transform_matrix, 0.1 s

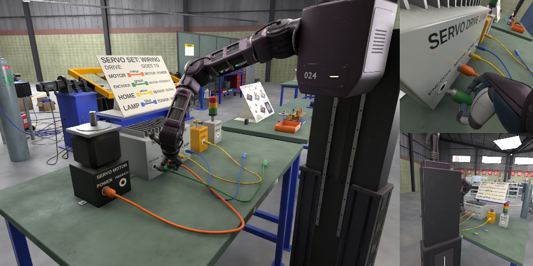R 346 -469 43, 36 -28 -89, -90 -37 -24, 8, tips 14 24 91, 16 53 92, 5 38 53, -9 36 47, -18 35 43. Base. Camera 754 335 471, -56 -77 -29, -81 59 -1
matrix: 0.265 -0.896 0.357 0.346 -0.884 -0.373 -0.281 -0.469 0.385 -0.241 -0.891 0.043; gripper: 0.008; thumb: 0.014 0.024 0.091; index: 0.016 0.053 0.092; middle: 0.005 0.038 0.053; ring: -0.009 0.036 0.047; little: -0.018 0.035 0.043
base: 0.000 0.000 0.000

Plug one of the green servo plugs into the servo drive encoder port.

matrix: 0.263 -0.897 0.355 0.348 -0.883 -0.372 -0.285 -0.472 0.388 -0.238 -0.890 0.043; gripper: 0.000; thumb: 0.016 0.040 0.083; index: 0.018 0.037 0.083; ring: -0.009 0.035 0.047; little: -0.018 0.034 0.044
